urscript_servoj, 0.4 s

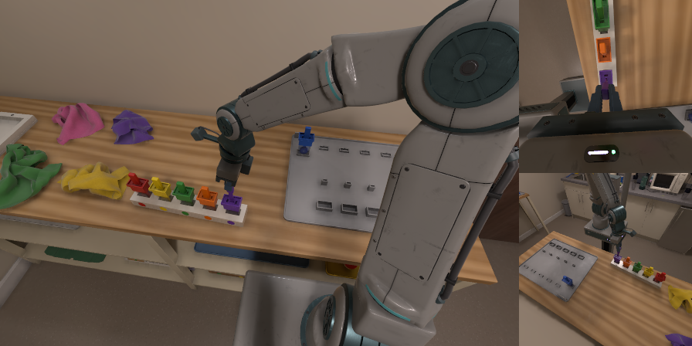R joints 10 21 58 122 -15 41 -29, 354 294 1045, -2 18 -98, 100 -7 -3, 11. Torso joints 570. Base. Camera -3 161 1573, 60 9 -79, 15 -99 0
servoj([0.1681, 0.3604, 1.0199, 2.1361, -0.2561, 0.7113, -0.5108])
rq_move(230)
set_torso([0.570])
set_base([0.000, 0.000, 0.0000])

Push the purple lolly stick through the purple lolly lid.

servoj([0.1431, 0.3794, 0.9939, 2.1525, -0.2817, 0.6795, -0.4911])
rq_move(255)
set_base([0.000, 0.000, -0.0003])
